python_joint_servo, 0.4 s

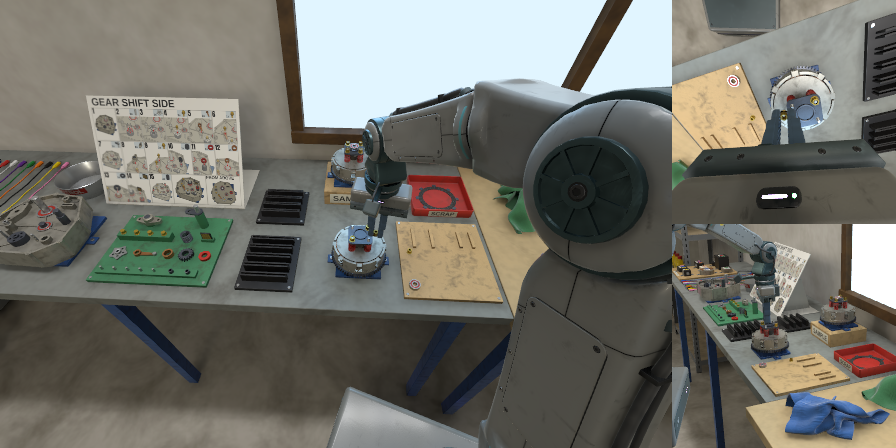R joints -21 16 14 106 -5 58 -149, 442 252 134, 1 0 -100, -11 99 0, 9. Torso joints 425. Base. Head 21 46. Camera -2 178 617, 65 24 -72, 35 -94 0
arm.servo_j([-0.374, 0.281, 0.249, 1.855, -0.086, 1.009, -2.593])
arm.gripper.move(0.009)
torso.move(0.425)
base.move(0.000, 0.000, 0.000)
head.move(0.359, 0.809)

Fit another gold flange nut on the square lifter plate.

arm.servo_j([-0.368, 0.302, 0.293, 1.845, -0.104, 1.005, -2.758])
arm.gripper.move(0.000)
head.move(0.356, 0.809)
